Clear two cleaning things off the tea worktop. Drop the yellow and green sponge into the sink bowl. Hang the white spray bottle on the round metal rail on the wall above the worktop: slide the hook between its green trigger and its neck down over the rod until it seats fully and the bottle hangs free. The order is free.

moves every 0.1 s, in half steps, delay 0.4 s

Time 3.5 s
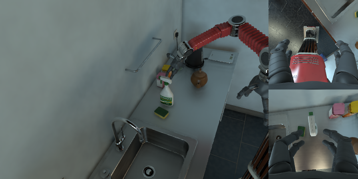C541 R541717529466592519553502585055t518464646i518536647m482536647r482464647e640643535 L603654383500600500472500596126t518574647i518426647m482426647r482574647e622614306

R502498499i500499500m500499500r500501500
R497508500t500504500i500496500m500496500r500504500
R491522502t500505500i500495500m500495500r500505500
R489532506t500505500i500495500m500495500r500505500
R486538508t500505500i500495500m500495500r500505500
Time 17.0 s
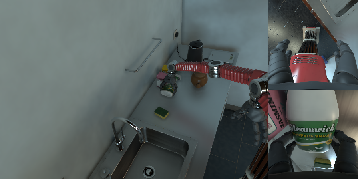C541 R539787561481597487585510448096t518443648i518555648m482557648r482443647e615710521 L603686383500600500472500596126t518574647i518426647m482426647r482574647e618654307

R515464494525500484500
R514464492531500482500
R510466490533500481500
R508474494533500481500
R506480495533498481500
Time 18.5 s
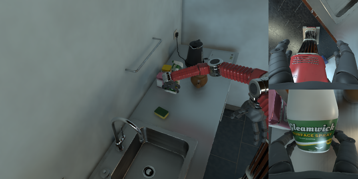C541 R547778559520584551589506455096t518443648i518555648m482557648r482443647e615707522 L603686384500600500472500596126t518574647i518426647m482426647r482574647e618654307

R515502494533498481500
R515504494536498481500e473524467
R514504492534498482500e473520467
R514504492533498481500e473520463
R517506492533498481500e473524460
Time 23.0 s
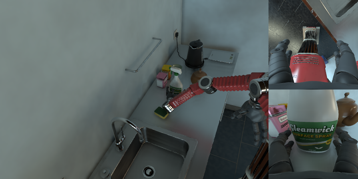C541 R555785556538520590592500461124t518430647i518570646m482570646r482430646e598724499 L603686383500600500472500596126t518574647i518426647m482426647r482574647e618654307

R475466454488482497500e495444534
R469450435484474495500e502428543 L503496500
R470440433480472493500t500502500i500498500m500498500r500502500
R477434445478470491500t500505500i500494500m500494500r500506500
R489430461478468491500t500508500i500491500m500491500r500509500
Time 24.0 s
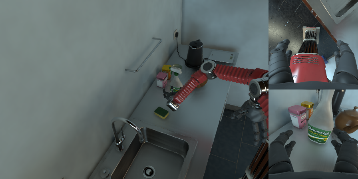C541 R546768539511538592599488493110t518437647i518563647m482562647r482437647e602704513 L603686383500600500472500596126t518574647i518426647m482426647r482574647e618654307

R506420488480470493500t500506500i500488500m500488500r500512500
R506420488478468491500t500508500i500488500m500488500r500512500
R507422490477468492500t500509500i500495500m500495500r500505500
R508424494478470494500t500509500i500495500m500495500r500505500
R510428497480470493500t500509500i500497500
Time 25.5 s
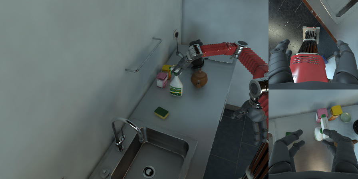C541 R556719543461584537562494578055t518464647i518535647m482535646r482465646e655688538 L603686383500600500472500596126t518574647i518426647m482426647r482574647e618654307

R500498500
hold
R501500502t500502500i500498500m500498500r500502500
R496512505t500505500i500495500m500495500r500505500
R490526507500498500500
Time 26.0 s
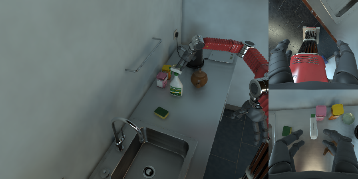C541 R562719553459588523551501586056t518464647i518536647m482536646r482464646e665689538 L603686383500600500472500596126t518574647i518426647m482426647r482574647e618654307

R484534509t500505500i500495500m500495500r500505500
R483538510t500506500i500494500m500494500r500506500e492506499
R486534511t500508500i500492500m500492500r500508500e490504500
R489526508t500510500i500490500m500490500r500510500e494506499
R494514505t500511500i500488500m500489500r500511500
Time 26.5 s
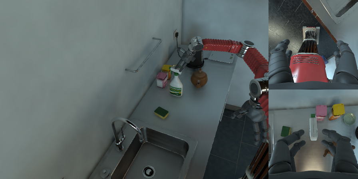C541 R561723554460588523550500587048t518468647i518532647m482532646r482468646e665689538 L603686383500600500472500596126t518574647i518426647m482426647r482574647e618654307

Rt500502500i500495500m500495500r500505500
Rt500510496i500486495m500486495r500514495
Rt500522490i500470485m500470486r500530486
Rt500533482i500456471m500456472r500544472
Rt500534480i500455469m500455469r500545469
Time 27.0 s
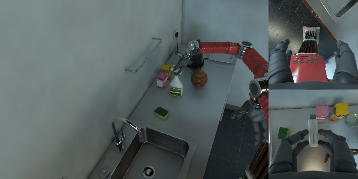C541 R557731557459588523550500587023t518481647i518520647m482520647r482480647e662690538 L603686383500600500472500596126t518574647i518426647m482426647r482574647e618654307

Ri500455469r500543470
Rt500532481
hold
hold
R502494499
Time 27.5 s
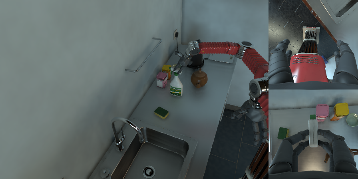C541 R557731557459588523550500587017t518484645i518517645m482518645r482485645e662690538 L603686383500600500472500596126t518574647i518426647m482426647r482574647e618654307

R503492498
hold
hold
hold
R502468499501500502500
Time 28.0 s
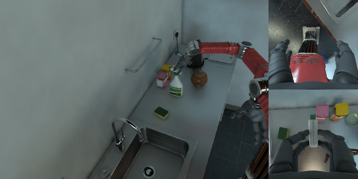C541 R557731557459588523550500587017t518484645i518517645m482517645r482484645e662690538 L603686383500600500472500596126t518574647i518426647m482426647r482574647e618654307

R500440500
R496416498502500503500
R492398493502500503500
R484388492504500505500e462494499
R474388492504498509500e450496497
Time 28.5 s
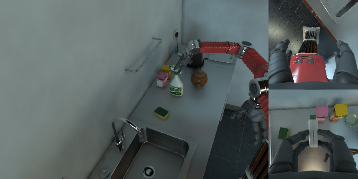C541 R557727557459588523550500587017t518484645i518517645m482517645r482484645e662690538 L603686384500600500472500596126t518574647i518426647m482426647r482574647e618654307

R467388489506498511500
R463390487506500511500
R460392487507500510500
R456396491507498510500
R442414499507498510500
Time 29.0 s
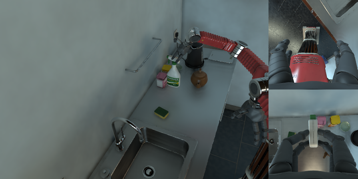C541 R552701555455586525549501587017t518484645i518517645m482517645r482484645e654688538 L603686384500600500472500596126t518574647i518426647m482426647r482574647e618654307

R429438505504500509500
R430460510
R443480510504500505500
R469488505
hold
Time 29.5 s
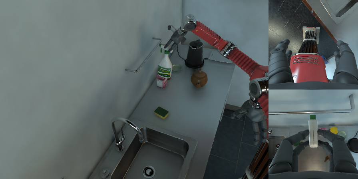C541 R538677554448581528548500588017t518484645i518517645m482517645r482485645e634682534 L603686383500600500472500596126t518574647i518426647m482426647r482574647e618653307

hold
hold
R491498504502502503500
R477506512
R470514517504500505500
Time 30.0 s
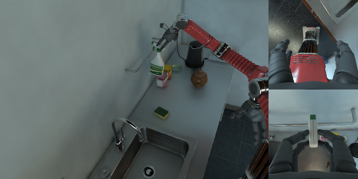C541 R528674556447580529548500588017t518484645i518517645m482517645r482485645e622679528 L603686384500600500472500596126t518574647i518426647m482426647r482574647e618653307

R473520517504502505500
R486526511
R495530504501500504500
R498528501
R498524501
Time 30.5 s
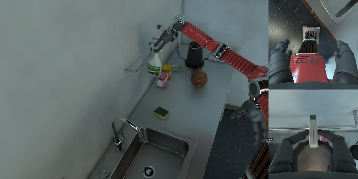C541 R522678559446579530549500587017t518484645i518517645m482517645r482485645e620679527 L603686383500600500472500596126t518574647i518426647m482426647r482574647e618653307

R498518501
R500512500
R503502500
R507496500
hold
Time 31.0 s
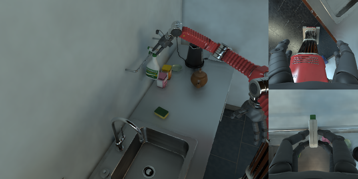C541 R519687561445578531549500587017t518484645i518517645m482517645r482485645e622681528 L603686384500600500472500596126t518574647i518426647m482426647r482574647e618653307

hold
R506498501499500498500t500517492i500474488m500474488r500524489
Rt500499500i500499500m500499500r500501500
R506496501i500501500m500500501r500500501
Rm500501500r500500499
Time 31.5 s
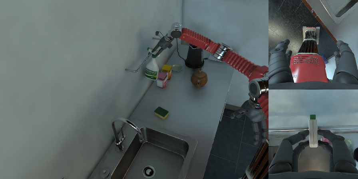C541 R519689561445577531549500587017t518484645i518517645m482517645r482485645e622682529 L603686383500600500472500596126t518574647i518426647m482426647r482574647e618653307

Rt500500499r500501499
R503498500i500500499m500500499r500500499
Rt500496500i500504500m500504500r500496500
Rt500490500i500510500m500510500r500490500
Rt500486501i500513501m500514501r500485501
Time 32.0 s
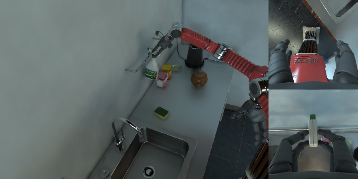C541 R519688561445578530549501587022t518482646i518519646m482520646r482482646e622682529 L603686383500600500472500596126t518574647i518426647m482426647r482574647e618654307

Rt500486501i500513501m500514501r500485501
Rt500490501i500511501m500511501r500488501
Ri500507500m500506500
Rt500497500
hold
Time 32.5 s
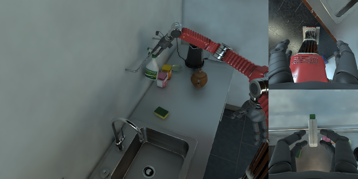C541 R519689561445578530549500587043t518470646i518529646m482530646r482471646e622682529 L603686383500600500472500596126t518574647i518426647m482426647r482574647e618654307

hold
hold
hold
hold
hold
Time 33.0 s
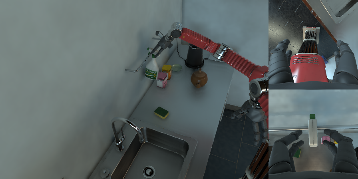C541 R519689561445578530549500587060t518462647i518538646m482538647r482462647e622682529 L603686383500600500472500596126t518574647i518426647m482426647r482574647e618654307

hold
R506490498
R515478494
R525466486
R533456481
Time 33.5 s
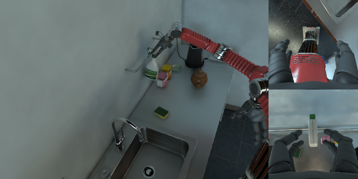C541 R519689561445578530549500587060t518462647i518538646m482538647r482462647e622682529 L603686383500600500472500596126t518574647i518426647m482426647r482574647e618654307

R539460466501500502500t500497500i500504500m500504500r500496500
R544472445502500503500t500495500i500505500m500505500r500495500
R545484434502500503500
R542492436502500503500
R528498454
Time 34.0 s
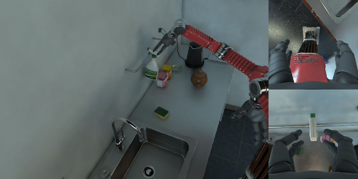C541 R525681557445578531549501587060t518462647i518538646m482538647r482462647e624681530 L603686383500600500472500596126t518574647i518426647m482426647r482574647e618654307

R513500478
hold
hold
R502498499
R498510491498500497500t500497500i500504500m500504500r500496500
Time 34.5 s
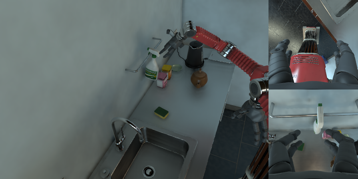C541 R534679543443575533549500587069t518457647i518542646m482542647r482458647e633682533 L604686383500600500472500596126t518574647i518426647m482426647r482574647e618654307

R492530479493502490500t500493500i500507500m500507500r500493500
R484552465488504484500t500491500i500509500m500509500r500491500
R480570453487506480500
R479580448485506476500
R479584448484506475500
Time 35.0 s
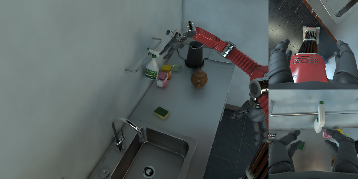C541 R534681541444577531549500587072t518456647i518544646m482544647r482456647e633682533 L604686383500600500472500596126t518574647i518426647m482426647r482574647e618653307

R480582453484506475500e459502478
R481582454484506475500e459500478
R481584454484508475500e456504475 Le500498500
R482590456483508473500
R483590460485506476500
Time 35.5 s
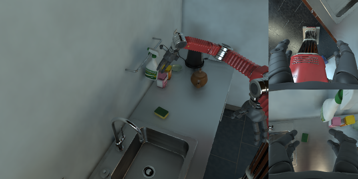C541 R528702528463590523554501584088t518448647i518551647m482552647r482449647e624683530 L603686383500600500472500596126t518574647i518426647m482426647r482574647e618653307

R484592465488506484500
R488592467494506492500
R492590469499506498500
R491594472501504502500
R491594474500504503500
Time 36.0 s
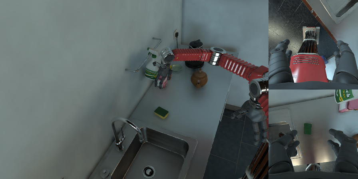C541 R524726516486598510560500580088t518448647i518552646m482552647r482448647e612686523 L603686383500600500472500596126t518574647i518426647m482426647r482574647e618653307

R493594478500506503500
R496598481502506503500
R496590485502506503500e490522490
R497576490e490518490
R498550494500504503500
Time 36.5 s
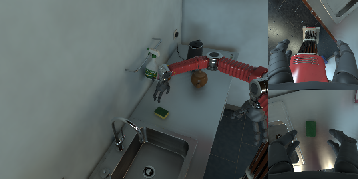C541 R521752509488599510564500577088t518448647i518552646m482552647r482448647e608692520 L603686383500600500472500596126t518574647i518426647m482426647r482574647e618653307

hold
R503500500500500500500
R503496500
hold
hold
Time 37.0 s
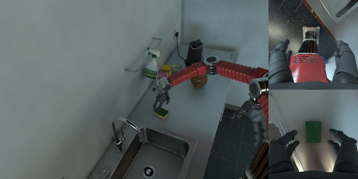C541 R519772506487598512567500574088t518448647i518552646m482552647r482448647e606698517 L603686383500600500472500596126t518574647i518426647m482426647r482574647e618653307

hold
R500500500
hold
hold
hold
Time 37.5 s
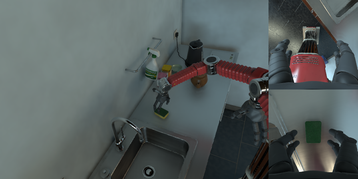C541 R519772506487599511567500574088t518448647i518552646m482552647r482448647e606698517 L603686383500600500472500596126t518574647i518426647m482426647r482574647e618653307

R501518502t500503500i500499500m500499500r500501500
R501540502500502500500t500505500i500498500m500498500
R501554502i500495500m500495500r500504500
R501556502t500505500i500494500m500494500r500506500
R502548499t500507500i500492500m500491500r500509500
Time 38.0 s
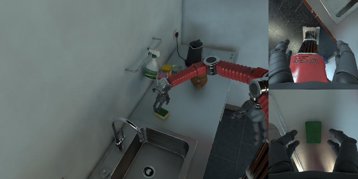C541 R519773506487599511567500574088t518448647i518552646m482552647r482448647e605698517 L603686383500600500472500596126t518574647i518426647m482426647r482574647e618653307

R503538500t500508500i500490500m500490500r500510500
R501518502t500507500i500489500m500489500r500511500
Rt500506500i500489500m500490500r500511500
Ri500495500m500495500r500505500
Rt500505500i500495500m500495500r500505500
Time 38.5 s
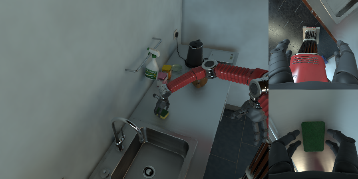C541 R519787506488599512568500574072t518456647i518545646m482544647r482455647e604703514 L603686383500600500472500596126t518574647i518426647m482426647r482574647e618653307

Rt500505500i500496500m500495500r500505500
Rt500505500
R502494499t500504499i500494499m500494499r500506499
R502478496t500509498i500486497m500486497r500514497
R501460492t500515497i500478495m500478495r500522495
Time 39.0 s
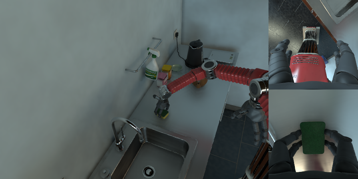C541 R519789506487599512568500574057t518463647i518536647m482537647r482463647e603704514 L603686383500600500472500596126t518574647i518426647m482426647r482574647e618653307

R500442490t500515497i500478495m500478495r500522495
R500432487t500513498
R502434489t500509499i500489498m500488498r500513498
R502448489t500506499i500493499m500492499r500508499
R501470494t500504500i500496500m500495500r500506500
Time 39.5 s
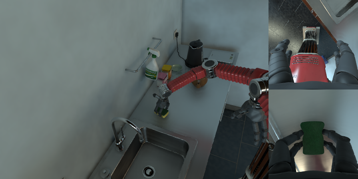C541 R519784505487599512568500574041t518471646i518527645m482528645r482471646e604703514 L603686383500600500472500596126t518574647i518426647m482426647r482574647e618653307

Rt500503500i500496500m500496500r500505499
Rt500502500i500497500m500496499r500504499
Rm500496499
Rt500503499i500497499m500496499r500504499
R502498496t500503499m500496499
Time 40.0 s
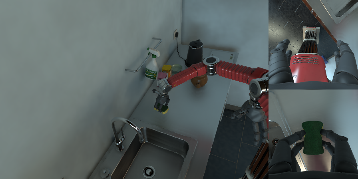C541 R519771502487598512568500574035t518474646i518525646m482526646r482473647e605699516 L603686383500600500472500596126t518574647i518426647m482426647r482574647e618653307

R500498470498500501500t500503499i500497499r500504499
R499496438497500502500
R498494410497500502500
R497494395497500502500t500503499m500495499e473502473
R498496390495500504500
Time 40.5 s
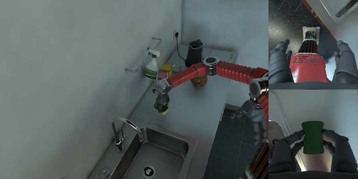C541 R519772501487599512568500574041t518471647i518528647m482529647r482471647e605699516 L603686383500600500472500596126t518574647i518426647m482426647r482574647e618653307

R496496388495500504500
R496496388494500502500
R496496388494500502500
R498498387495500504500
R499506388495500504500
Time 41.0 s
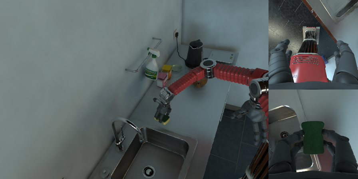C541 R518771475484598508568505574043t518470647i518530647m482530647r482470647e599700511 L603686383500600500472500596126t518574647i518426647m482426647r482574647e618653307

R498524394494498502500
R498546407494498502500
R498572424494500502500
R499590441493500500500
R500602460
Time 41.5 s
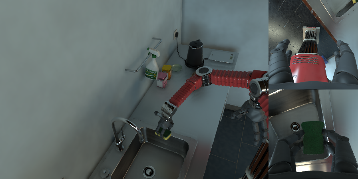C541 R516772445482598504567510573043t518470647i518530647m482531647r482470647e590704498 L603686383500600500472500596126t518574647i518426647m482426647r482574647e618653307

R500602473497500500500t500503500r500505500
R500588480497498500500t500499500i500499500m500499500r500501500
R502572483496498501500t500492500i500508500m500507500r500493500
R503540490t500488500i500513500m500512500r500489500
R502510499t500489499i500512499m500511499r500489499
